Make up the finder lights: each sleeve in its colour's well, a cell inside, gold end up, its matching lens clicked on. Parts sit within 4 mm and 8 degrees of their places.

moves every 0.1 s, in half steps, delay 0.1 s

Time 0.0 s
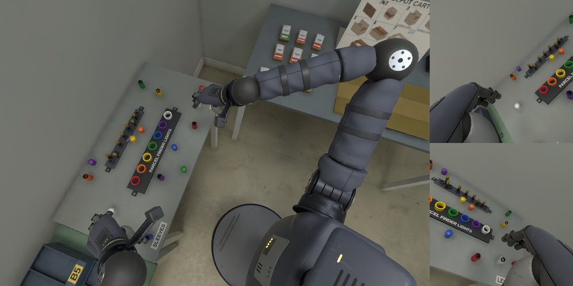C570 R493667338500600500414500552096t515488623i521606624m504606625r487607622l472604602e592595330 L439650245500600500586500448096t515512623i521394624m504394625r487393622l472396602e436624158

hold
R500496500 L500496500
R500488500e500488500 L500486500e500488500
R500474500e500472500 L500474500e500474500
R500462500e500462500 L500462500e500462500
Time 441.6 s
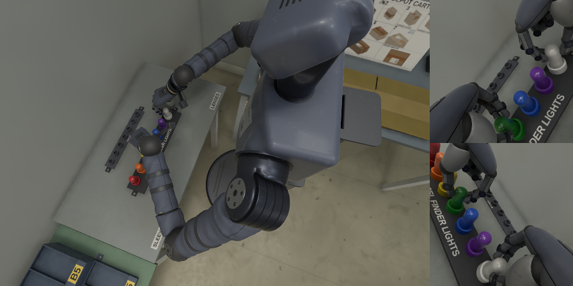C570 R444712364500600500402500480020t516529624i524564625m507564624r490543556l478541551e525669427 L430712327501600500572500430020t515472624i524438625m506436625r490457556l478458551e472677233

Rt500497500i500503500m500503500 Lt500503500i500497500m500497500
Rt500496500i500504500m500504500 Lt500504500i500496500m500496500
Rt500494500i500508500m500507500r500498504l500500503 Lt500506500i500492500m500493500r500502504l500502504
Rt500495500i500506500m500505501r500499503l500499503 Ll500501503
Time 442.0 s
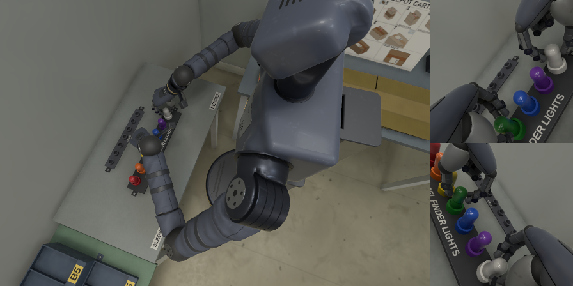C570 R444712364500600500402500480028t516526624i524568625m507569624r490543556l478541551e525669427 L430713327501600500572500430027t515475624i524434625m506432625r490457556l478458551e472677233

Rt499496500r500498507l501498506 Li500495500r500502507l501502505
Rr500500504 Lr500500504
Rr500500504l500500503 Lr500500504l500500502
Rr500500502l500500502 Lr500500502l500500502
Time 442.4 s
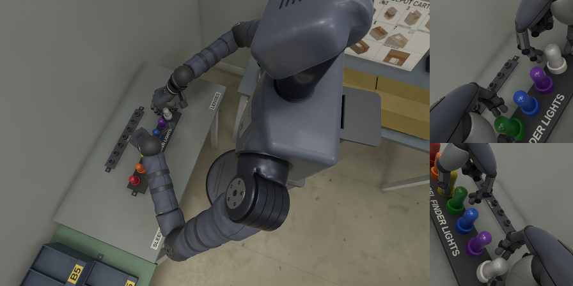C570 R444712364500600500402500480037t515521624i524573625m507573625r490541563l478540558e525669427 L430713326501600500572500430037t515479624i524428625m506427625r490459563l478460556e472677233

Rr500500502 Lr500500502l501501502
Lr500500502l501501503
Rr500499501l501500501
R500494500r500499501 L500494500r500501501
R500486500 L500486500
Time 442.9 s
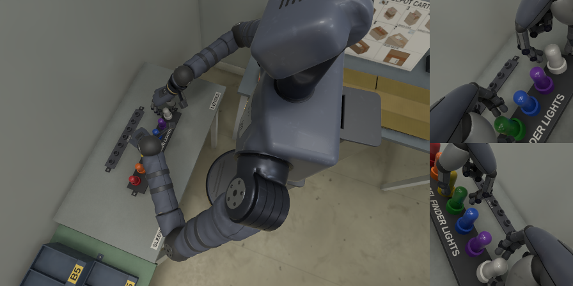C570 R444712364500600500402500480037t515521624i524573625m507573625r490540565l479539559e525669427 L430712327501600500572500430037t515479624i524428625m506427625r490459566l479461559e472677233

R500476500 L500476500
R500472500 L500472498
R500474502e489488508 L500474498
R498482502e491488507 L500482498
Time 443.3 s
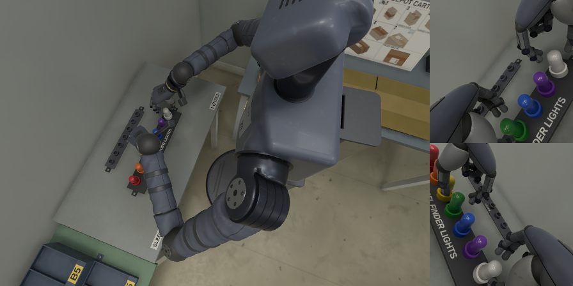C570 R444707364500600500402500480037t515521624i524573625m507573625r490540566l479539559e523667428 L430707326501600500572500430037t515479624i524428625m506427625r490460566l479461560e470676233

R500492500 L500492498
R500496500
L500500500498500502500
hold
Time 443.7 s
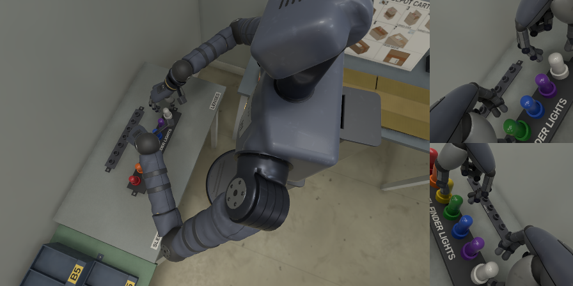C570 R444706364500600500402500480037t515521624i524573625m507573625r490540566l479539559e523666428 L430706326500600500572500430037t515479624i524428625m506427625r490460566l479461560e470675233

L500498500500500500500
hold
L500500500
hold
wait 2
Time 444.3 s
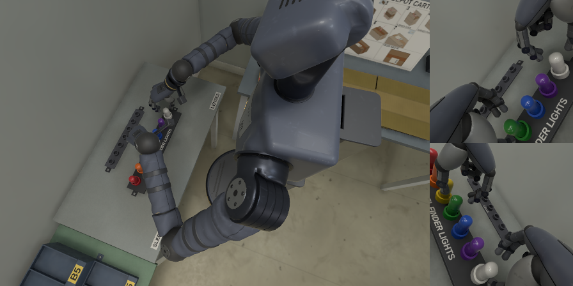C570 R444706364500600500402500480037t515521624i524573625m507573625r490540566l479539559e523666428 L430706326500600500572500430037t515479624i524428625m506427625r490460566l479461560e470675234

L502500502
hold
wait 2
Rt500508500i500491500m500491500 Lt500492500i500507500m500508500
Rt500511500i500488500m500488500 Lt500488500i500511500m500512500
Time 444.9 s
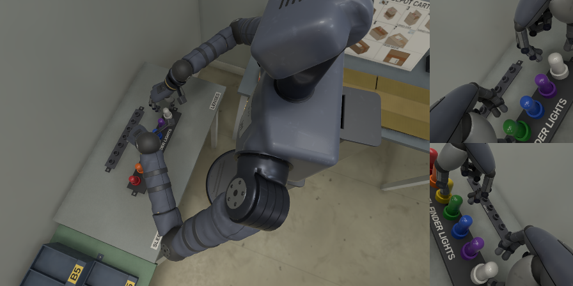C570 R444706364500600500402500480034t515522624i524571626m507571626r490540566l479539559e523666428 L430706326500600500572500430034t515478624i524429625m506429625r490460566l479461560e470676234

Rt500511500i500487500m500487500 Lt500488500i500511500m500512500
Rt500509500i499494500m500494500 Lt500491500i500509500m500506500
Rt500502500i499495500m500496500 Lt500497500i500504500m500505500
Rt500503500 Lt500499500i500501500m500501500
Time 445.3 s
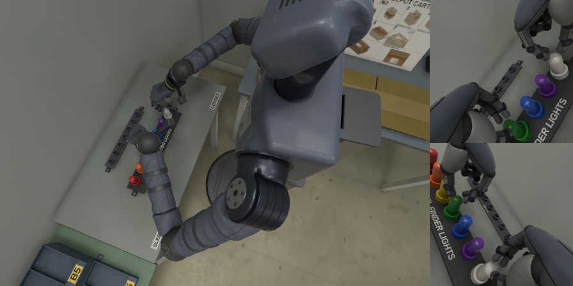C570 R444706364500600500402500480010t515534624i524559626m507559626r490540566l479539559e523666428 L430706326500600500572500430010t515466624i524441625m506440626r490460566l479461560e470676234

Rt500502499i500497499m500497499 Lt501492497i499504499m500506498r500500499l500499499
Rt501511497i499494498m499494497r500500498l500500498 Lt500498500i500501500m500501500r500500501l500499500
Rt500502499i500499499m500499499r500500501l500499500 Lt501492498i499503499m500504498r500500499l500500499
Rt501506498i500497499m500497499r500500499l500500499 Lt501486495i499507498m500507497r500500497l500500497
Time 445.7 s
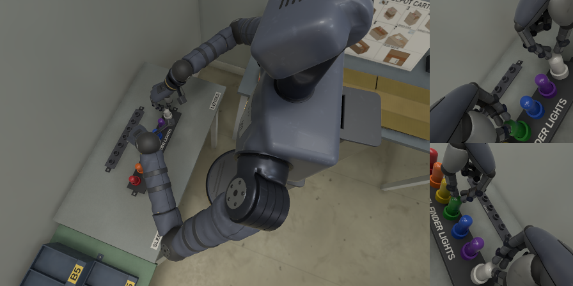C570 R444706364500600500402500480000t516540622i523554624m506554624r490540565l479539558e523666428 L430706326500600500572500430002t516461623i523443625m506444625r490460566l479461559e470676234

Rt501509496i499496498m500496498r500500497l500500497 Lt499503501i500499501m500499501r499500500l500500501
Rt501511496i499494498m499495498r500500497l501500497 Lm500496502r500500501
Ri499496499r500500497l501501497 Lr500500502l500500502
Rt500499501i500500501m500501501r500500497l501501498 Lt500503501
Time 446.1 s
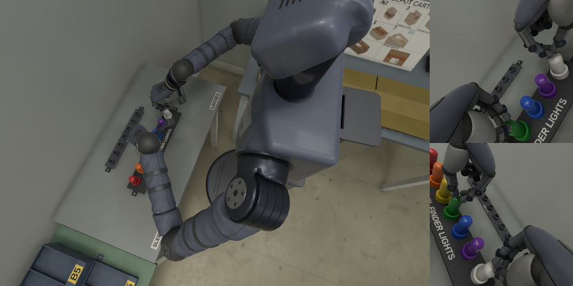C570 R444706364500600500402500480000t516544621i523553624m506552623r490540562l479540555e523666428 L430706326500600500572500430005t515463624i523443626m506443625r490460566l478461560e470676234

R500502500t499492503i501504501m501506502r500500502l500500504 L500502500
Ri501504501r500499503
hold
Rt500498501r500500502 L500500500
hold
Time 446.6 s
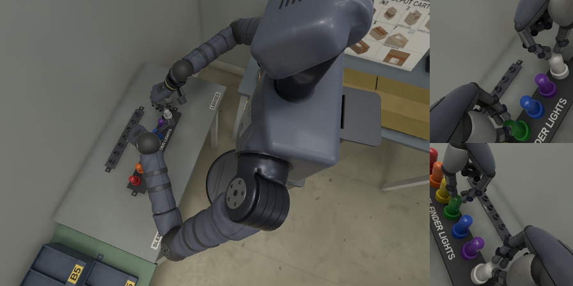C570 R444706364500600500402500480006t515536624i524557625m507558625r490540565l479539560e523666428 L430706326500600500572500430006t515464624i523443626m506443625r490460566l478461560e470676234

hold
R500504500r500501501 L500504500
R500508500 L500508500
R502514500 L500514500
R500518500 L502520498
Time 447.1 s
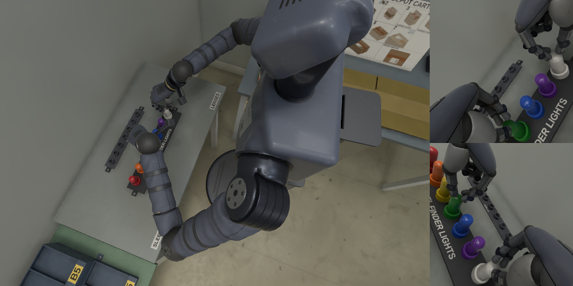C570 R444707364500600500402500480006t515536624i524557625m507558625r490540566l479539560e523667428 L430707327500600500572500430005t515464624i523443626m506444624r490460566l478461560e470676234

R500522500 L502526498
R502528500m500499501 L501532496
R502532500 L501536496m500497503
R502534500m500497500 L501540496m501496504
